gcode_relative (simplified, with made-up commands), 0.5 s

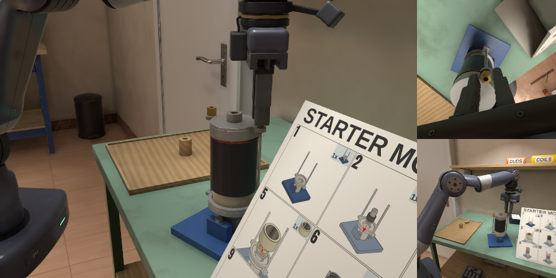R 602 -107 228, 0 0 -100, 8 -100 0, 21. Camera 577 -656 394, -9 93 -35, 100 9 -1

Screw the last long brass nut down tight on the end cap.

G91 G1 X-1.0 Y0.2 Z-1.7 A0.0 B0.1 C58.7 S21.2
